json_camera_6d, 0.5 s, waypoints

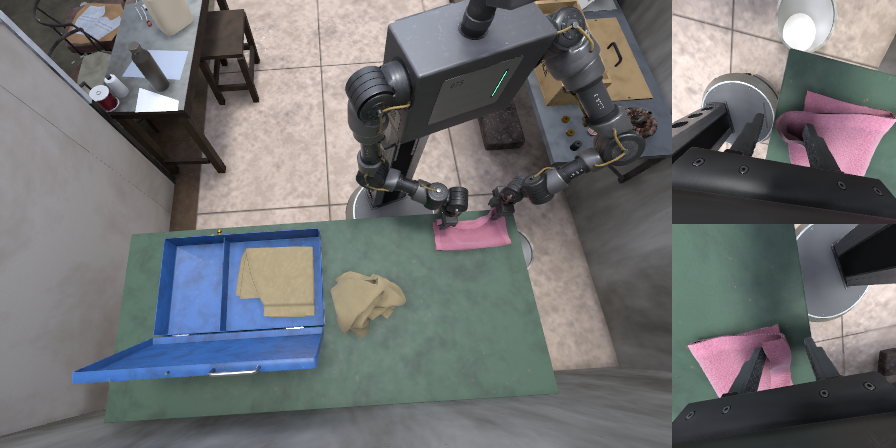R 428 -15 1380, 3 33 94, -6 -94 34, 56. L 644 -55 1390, 3 33 94, 6 94 -33, 55. Base. Camera 1333, -3 -34 -94
{"right": {"position": [0.428, -0.015, 1.380], "rotation": [-0.998, 0.064, 0.004, -0.059, -0.940, 0.335], "gripper": 0.056}, "left": {"position": [0.644, -0.055, 1.390], "rotation": [0.998, -0.064, -0.008, 0.057, 0.941, -0.334], "gripper": 0.055}, "base": [0.000, 0.000, 0.000]}

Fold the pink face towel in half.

{"right": {"position": [0.428, -0.032, 1.386], "rotation": [-0.998, 0.064, 0.005, -0.059, -0.940, 0.335], "gripper": 0.000}, "left": {"position": [0.643, -0.058, 1.391], "rotation": [0.998, -0.064, -0.008, 0.058, 0.941, -0.334], "gripper": 0.001}, "base": [0.000, 0.000, 0.000]}
